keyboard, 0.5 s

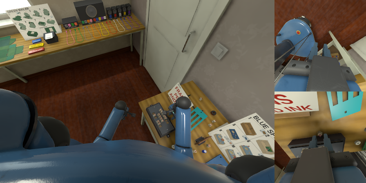R 251 765 247, 0 100 0, 44 0 -90, 25. L -108 889 282, 0 100 0, 51 0 86, 20. Base. Camera 1587, 0 86 51, 100 0 0

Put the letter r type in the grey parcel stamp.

R> f5 w1
